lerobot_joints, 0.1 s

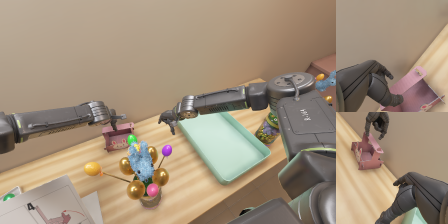R joints 86 49 -117 96 63 -26 42, 550 -181 105, -7 11 -99, 91 42 -2, 59, tips 13 -10 103, 12 87 105, 5 36 62, -8 34 56, -18 33 50. L joints 91 17 -119 79 55 -44 80, 623 37 139, -1 -4 -100, -99 12 0, 27, tips 13 -12 105, 12 -67 106, 5 -37 62, -9 -34 55, -18 -33 50. Torso joints 759. Base. Head -21 46. Camera 130 -30 670, 65 -25 -72, -36 -93 0
{"right_j1.pos": 85.7, "right_j2.pos": 48.8, "right_j3.pos": -117.0, "right_j4.pos": 95.5, "right_j5.pos": 63.5, "right_j6.pos": -25.6, "right_j7.pos": 42.5, "right_grip.pos": 73, "right_thumb_x.pos": 12.8, "right_thumb_y.pos": -10.3, "right_thumb_z.pos": 103.1, "right_index_x.pos": 12.5, "right_index_y.pos": 86.6, "right_index_z.pos": 104.6, "right_middle_x.pos": 5.1, "right_middle_y.pos": 36.2, "right_middle_z.pos": 62.0, "right_ring_x.pos": -8.1, "right_ring_y.pos": 33.7, "right_ring_z.pos": 55.5, "right_little_x.pos": -17.8, "right_little_y.pos": 32.9, "right_little_z.pos": 50.1, "left_j1.pos": 91.2, "left_j2.pos": 17.4, "left_j3.pos": -119.2, "left_j4.pos": 79.4, "left_j5.pos": 55.3, "left_j6.pos": -44.2, "left_j7.pos": 79.9, "left_grip.pos": 34, "left_thumb_x.pos": 12.7, "left_thumb_y.pos": -12.1, "left_thumb_z.pos": 104.8, "left_index_x.pos": 12.3, "left_index_y.pos": -67.0, "left_index_z.pos": 105.7, "left_middle_x.pos": 5.3, "left_middle_y.pos": -36.7, "left_middle_z.pos": 62.0, "left_ring_x.pos": -8.8, "left_ring_y.pos": -33.8, "left_ring_z.pos": 55.3, "left_little_x.pos": -18.2, "left_little_y.pos": -32.8, "left_little_z.pos": 50.4, "t1.pos": 758.7, "forward.pos": 0.0, "left.pos": 0.0, "turn_left.pos": 0.0, "pan.pos": -21.0, "tilt.pos": 45.6}

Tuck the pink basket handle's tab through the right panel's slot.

{"right_j1.pos": 90.4, "right_j2.pos": 53.2, "right_j3.pos": -122.9, "right_j4.pos": 96.6, "right_j5.pos": 82.3, "right_j6.pos": -23.1, "right_j7.pos": 13.3, "right_grip.pos": 73, "right_thumb_x.pos": 12.7, "right_thumb_y.pos": -10.5, "right_thumb_z.pos": 103.9, "right_index_x.pos": 12.3, "right_index_y.pos": 89.3, "right_index_z.pos": 103.7, "right_middle_x.pos": 5.1, "right_middle_y.pos": 36.1, "right_middle_z.pos": 62.0, "right_ring_x.pos": -8.2, "right_ring_y.pos": 33.6, "right_ring_z.pos": 55.8, "right_little_x.pos": -17.3, "right_little_y.pos": 32.9, "right_little_z.pos": 50.1, "left_j1.pos": 91.2, "left_j2.pos": 16.7, "left_j3.pos": -119.8, "left_j4.pos": 79.1, "left_j5.pos": 54.8, "left_j6.pos": -45.5, "left_j7.pos": 79.8, "left_grip.pos": 34, "left_thumb_x.pos": 12.9, "left_thumb_y.pos": -12.3, "left_thumb_z.pos": 104.7, "left_index_x.pos": 12.3, "left_index_y.pos": -67.1, "left_index_z.pos": 105.7, "left_middle_x.pos": 5.3, "left_middle_y.pos": -36.7, "left_middle_z.pos": 61.9, "left_ring_x.pos": -8.8, "left_ring_y.pos": -33.8, "left_ring_z.pos": 55.3, "left_little_x.pos": -17.4, "left_little_y.pos": -32.8, "left_little_z.pos": 50.4, "t1.pos": 758.4, "forward.pos": 0.0, "left.pos": -0.2, "turn_left.pos": 0.0, "pan.pos": -21.0, "tilt.pos": 45.6}
